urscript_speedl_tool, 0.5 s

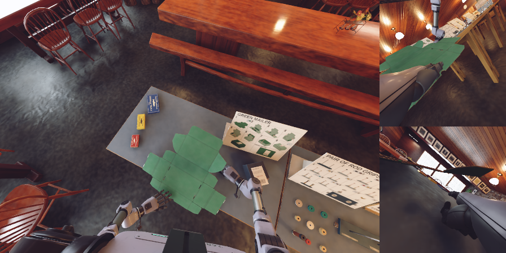R 225 977 42, -34 88 34, -62 -48 62, 0, tips 31 83 88, 30 143 97, 5 40 64, -11 38 59, -27 36 54. L -211 1044 -169, 31 94 16, -84 35 -42, 29, tips 55 -104 74, 30 -143 97, 5 -153 102, -20 -144 99, -45 -123 84. Base. Head 8 68. Camera 1766, 0 93 37, 100 0 0

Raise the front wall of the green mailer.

speedl(in_tool([0.000, 0.005, 0.003, 0.00, 0.00, 0.00]), a=5) # right
rq_move(255) # right
set_thumb([0.000, 0.000, 0.000]) # right
set_index([0.000, 0.003, -0.007]) # right
set_middle([0.000, 0.000, 0.000]) # right
set_ring([0.000, 0.000, 0.000]) # right
set_little([0.000, 0.000, 0.000]) # right
speedl(in_tool([-0.010, -0.103, -0.095, 0.00, 0.02, -0.02]), a=5) # left
rq_move(178) # left
set_thumb([0.000, 0.000, 0.000]) # left
set_index([0.000, 0.000, 0.000]) # left
set_middle([0.000, 0.000, 0.000]) # left
set_ring([0.000, -0.002, -0.005]) # left
set_little([0.000, 0.000, 0.000]) # left
set_base([0.000, 0.000, 0.000])
set_head([0.00, 0.00])
